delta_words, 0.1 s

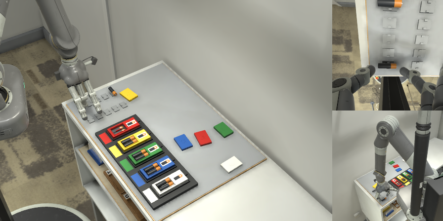R -363 1192 1323, 2 100 -3, 54 -4 -84, 56, tips 0 -41 176, 30 122 159, 0 39 178, -30 124 157. Base. Camera 1248, -2 69 72, 100 2 0

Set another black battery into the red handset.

R down 9 tipaway 0 close 1t500500500i500503497m500501500r500500500
